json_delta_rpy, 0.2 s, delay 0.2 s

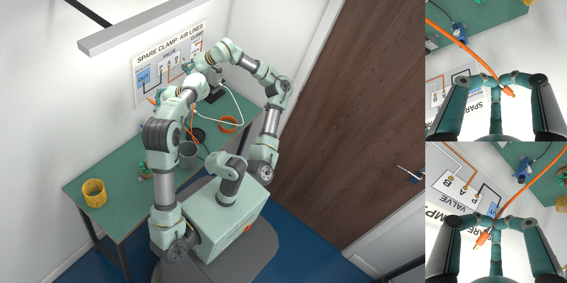R 574 -307 1266, 60 23 -76, -36 93 0, 3, tips 0 -14 133, 3 3 133, -9 5 132. L 483 -76 1266, 60 24 -76, -36 93 1, 3, tips 0 14 134, 4 -2 134, -8 -5 132. Base. Camera -222 472 2188, 37 -51 -78, -68 -72 14

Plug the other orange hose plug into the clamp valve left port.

{"right": {"position": {"x": 1.9, "y": -2.2, "z": -1.4}, "grip": 0.00}, "left": {"position": {"x": 1.9, "y": -2.2, "z": -0.9}, "grip": 0.00}, "base": {"forward": 18.6, "left": -34.0, "turn_left": -2.2}}
